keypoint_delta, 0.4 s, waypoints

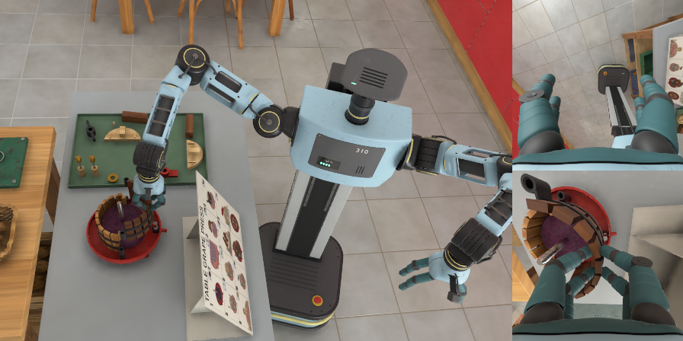R -179 1251 811, -6 100 0, 100 6 8, 5, tips 18 -11 130, 19 10 130, -19 11 131, -19 -10 131. L 534 1040 489, 0 100 0, -98 0 20, 112, tips 19 66 131, 19 -66 131, -19 -66 131, -19 66 131. Base. Camera 1453, 9 79 60, 99 -11 0

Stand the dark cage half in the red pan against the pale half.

R495509501500499497490500496t500511495i499485493m499483492r499520489 L500500500500500500500500500 B500500500
